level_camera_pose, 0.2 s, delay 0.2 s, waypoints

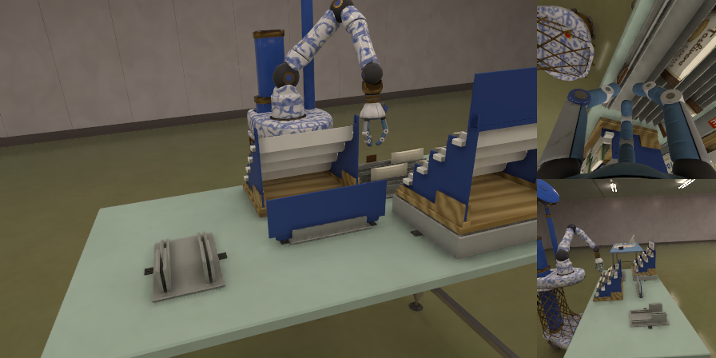R 374 399 1345, 1 99 -11, 23 -11 -97, 22, tips 0 -19 147, 16 10 147, -16 10 146. Base. Camera 492, -2 36 93, 100 7 0
R593600586501599489523489403022t500500500i500500500m500500500 B500500500

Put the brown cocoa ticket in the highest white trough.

R593602587502599490523490403022
